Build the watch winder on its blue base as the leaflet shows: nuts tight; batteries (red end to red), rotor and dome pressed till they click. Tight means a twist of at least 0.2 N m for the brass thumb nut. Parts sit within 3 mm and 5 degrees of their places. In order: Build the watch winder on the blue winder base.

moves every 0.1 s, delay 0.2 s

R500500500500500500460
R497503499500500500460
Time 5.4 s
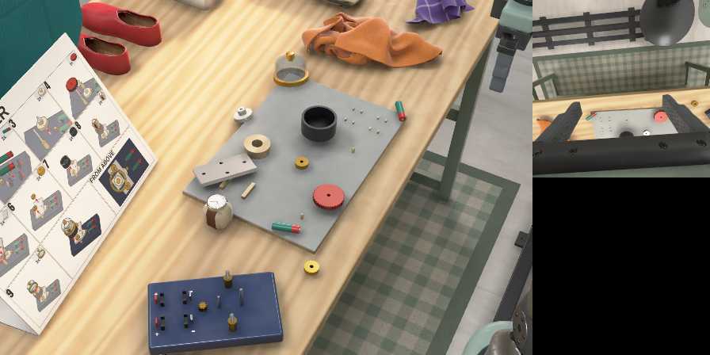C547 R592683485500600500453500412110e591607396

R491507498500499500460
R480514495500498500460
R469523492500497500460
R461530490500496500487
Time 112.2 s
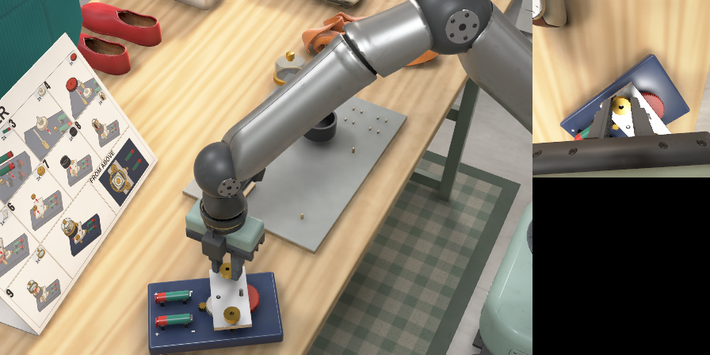C547 R483743428500600500586500449024e556636452

R500501500500555500500
R500501500500556500500
R500501500500556500500
R501501500500555500500
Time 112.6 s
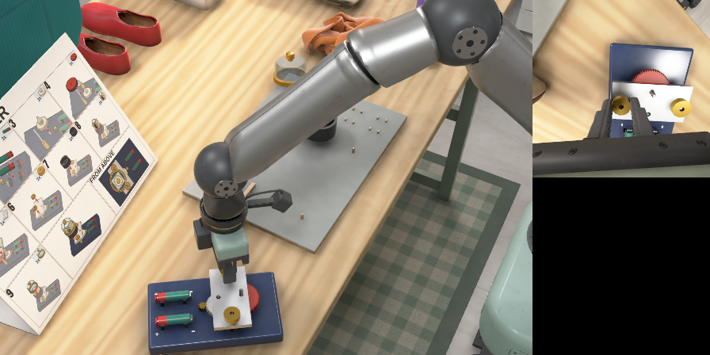C547 R483743429499600500519500402024e557635444

R501501500500555500500
R500501500500555500500
R500501500500555500500
R500501499500555500500
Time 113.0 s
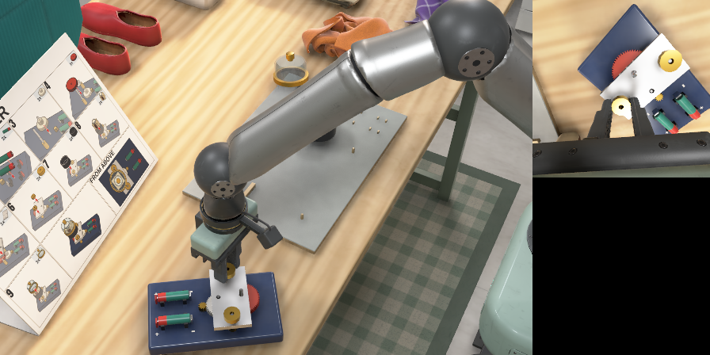C547 R483743429499600500438500422024e558634436

R500501499500555500500
R500501499500555500500
R500501499500555500500
R500501499500555500500
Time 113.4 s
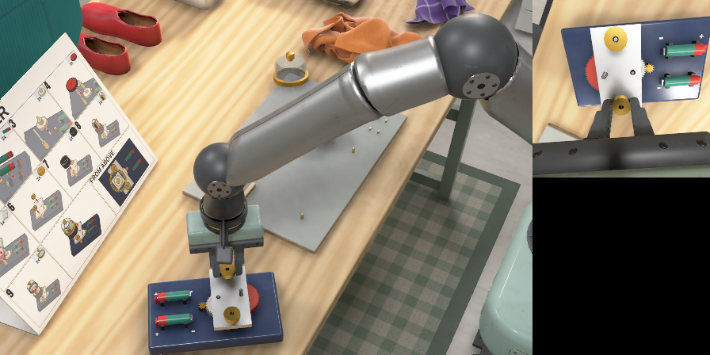C547 R483743429500600500400500495024e558635428

R500501499500554500500
R500501499500547500500
R499501500500537500500
R499501500500521500500
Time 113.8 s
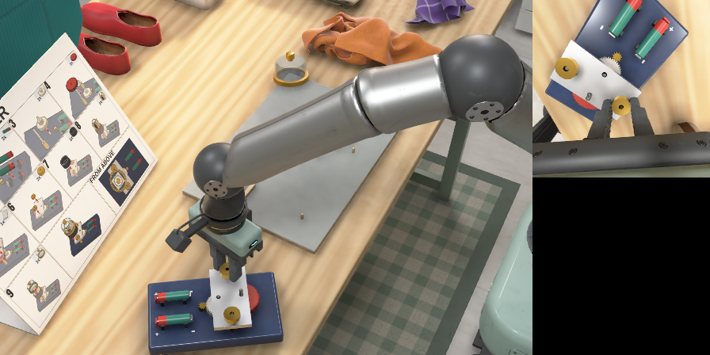C547 R483744429500600500428500570024e559637421

hold
R499501500500501500500
hold
hold
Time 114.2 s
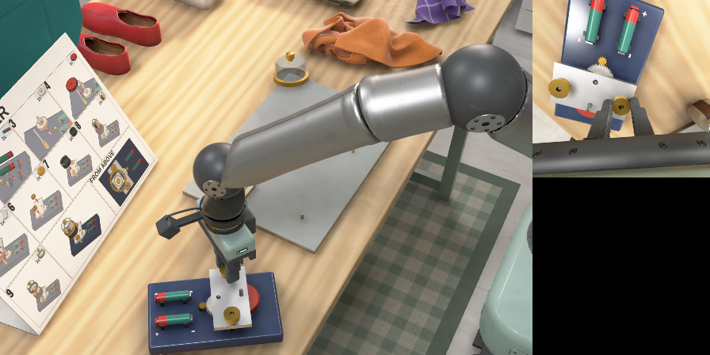C547 R483744429501600500450500586024e559638417

R499501500500499500510
hold
hold
R500500500
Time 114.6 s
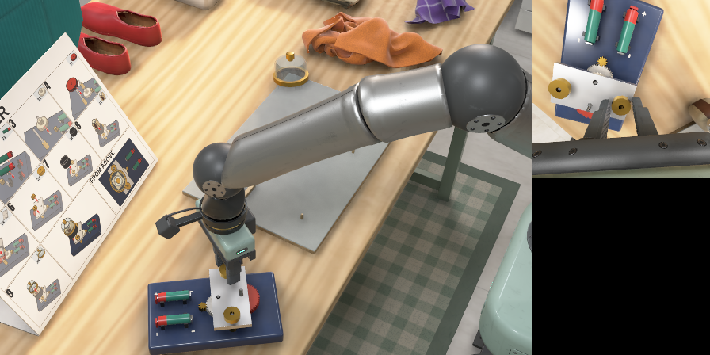C547 R483744428500600500450500587034e559638417

R500500500500497500500
R500500500500484500500
R500500500500470500500
R500500500500457500500
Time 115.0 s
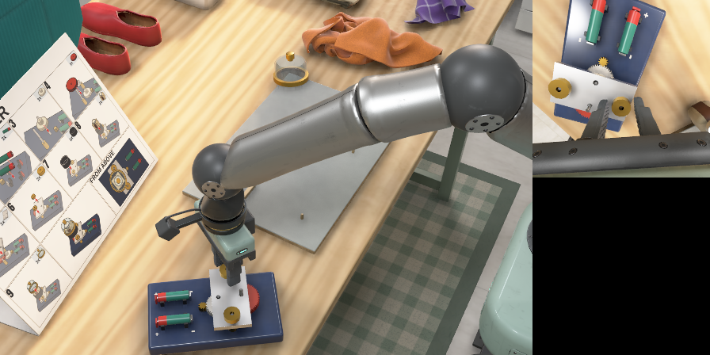C547 R483744428501600500445500584034e559638417

R500499500500448500500
R500499500500445500500
R500500500499445500500
R500500500499445500500
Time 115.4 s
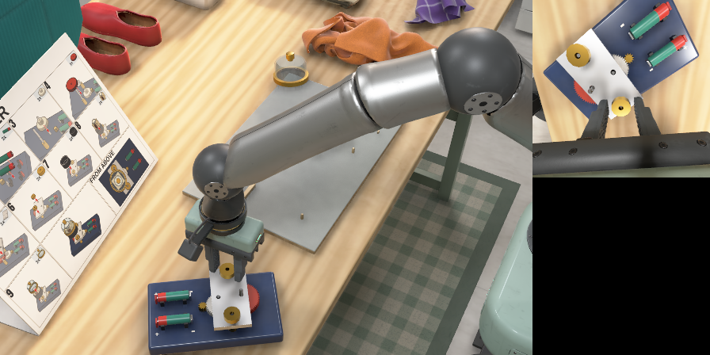C547 R483744428500600501404500529034e559636423

R500500501500445500500
R500500500500445500500
R500500500500445500500
R500500500500445500500
